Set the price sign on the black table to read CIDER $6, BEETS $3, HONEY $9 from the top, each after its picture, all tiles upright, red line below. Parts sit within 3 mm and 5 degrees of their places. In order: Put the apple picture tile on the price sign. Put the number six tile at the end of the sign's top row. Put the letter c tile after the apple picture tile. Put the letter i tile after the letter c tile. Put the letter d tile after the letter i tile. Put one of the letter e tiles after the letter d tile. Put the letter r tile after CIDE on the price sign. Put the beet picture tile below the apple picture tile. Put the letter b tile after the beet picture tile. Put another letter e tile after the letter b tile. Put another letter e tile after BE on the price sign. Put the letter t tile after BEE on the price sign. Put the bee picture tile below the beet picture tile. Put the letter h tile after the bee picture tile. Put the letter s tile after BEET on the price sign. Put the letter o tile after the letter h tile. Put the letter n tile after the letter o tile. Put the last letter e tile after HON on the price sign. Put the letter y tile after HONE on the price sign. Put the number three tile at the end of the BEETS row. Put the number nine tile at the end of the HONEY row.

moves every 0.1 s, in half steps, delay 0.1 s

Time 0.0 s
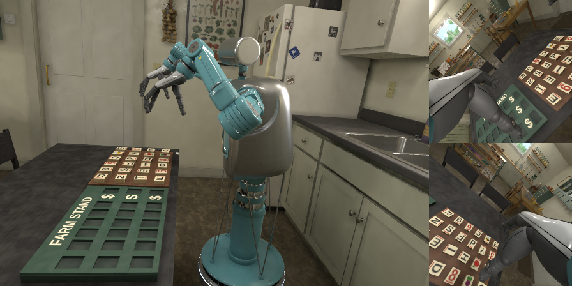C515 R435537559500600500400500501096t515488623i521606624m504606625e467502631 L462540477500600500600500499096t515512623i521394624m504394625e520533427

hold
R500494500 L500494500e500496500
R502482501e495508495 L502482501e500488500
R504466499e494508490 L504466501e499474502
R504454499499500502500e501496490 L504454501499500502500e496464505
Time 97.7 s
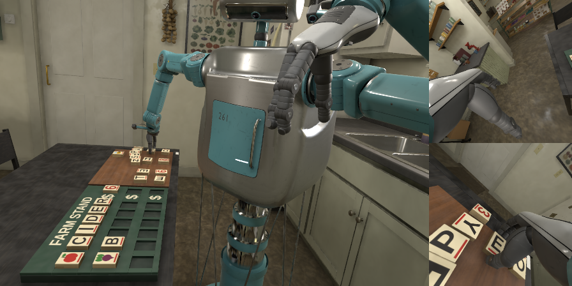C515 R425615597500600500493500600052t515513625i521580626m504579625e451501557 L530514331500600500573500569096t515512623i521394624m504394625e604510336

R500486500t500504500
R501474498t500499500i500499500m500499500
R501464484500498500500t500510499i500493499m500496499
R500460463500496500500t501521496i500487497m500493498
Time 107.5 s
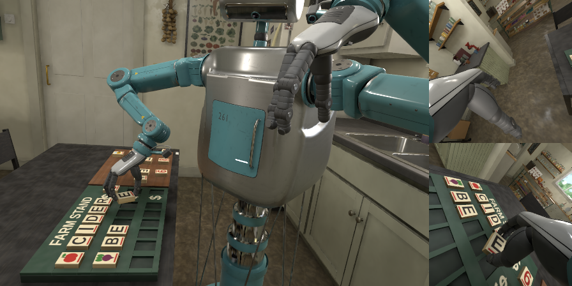C515 R440602432500600500409500458046t516515624i521576625m504576625e418527495 L530514331500600500573500569096t515512623i521394624m504394625e603511336

R514512429500558500500i499495499e524540380
R511520453499538502500
R507524475499520502500
R503522490500508500500
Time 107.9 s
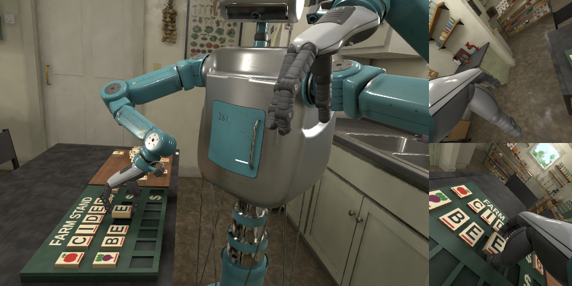C515 R442606421500600500401500489046t515515624i521576625m504576625e422535476 L530514331500600500573500569096t515512623i521394624m504394625e603511336

R500518500
hold
hold
hold
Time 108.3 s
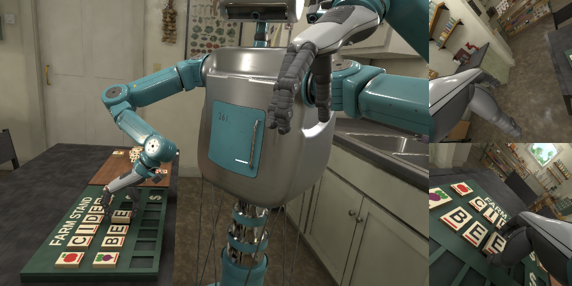C515 R442608421500600500401500489046t515515624i521576625m504576625e423536476 L530514331500600500573500569096t515512623i521394624m504394625e603511336

R500504500500498500500
R499510498500496500500
R500514500500496500500
R500514500t500507500i500496500m500497500
R500512500t500502500i500499500m500499500
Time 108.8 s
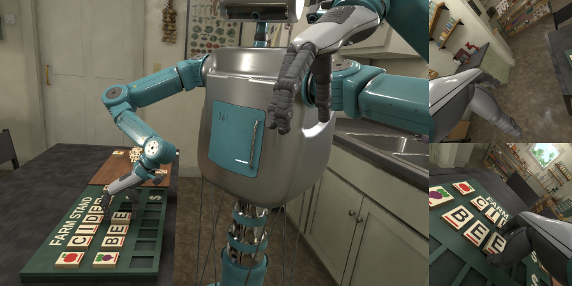C515 R442610421500600500401500487046t515515624i521576625m504576625e423537476 L530514331500600500573500569096t515512623i521394624m504394625e603511336

Rt500499500i500501500m500501500
R500502500i500501500m500501500
R500498500t500498500i500502500m500502500
R500490500t500498500i500503500m500503500
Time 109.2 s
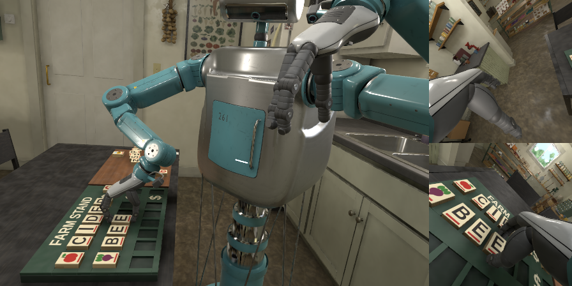C515 R442611421500600500401500487049t515513625i521577625m504577625e424538476 L530514331500600500573500569096t515512623i521394624m504394625e603511336

R498482501t500495500i500506500m500507500
R488474513t500496500
R475470530t500498500i500504500e480470534
R457472556e475460566
